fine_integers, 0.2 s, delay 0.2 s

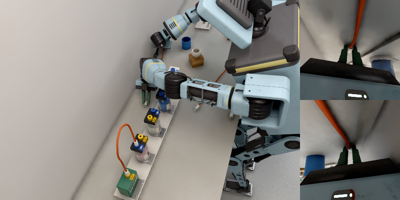R 633 -358 16, 7 -64 -77, 100 7 2, 14. L 595 110 16, -4 54 -84, -100 -8 0, 15. Base. Camera 149 911 1103, 30 -57 -76, -94 -33 -12
63319,-35825,1586,17439,18633,-6056,1401,59490,11032,1559,-19744,18281,5809,1519,0,0,0

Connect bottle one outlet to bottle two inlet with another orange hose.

63534,-35804,2290,17445,18666,-5943,0,59635,11088,2557,-19755,18273,5813,0,2,15,0
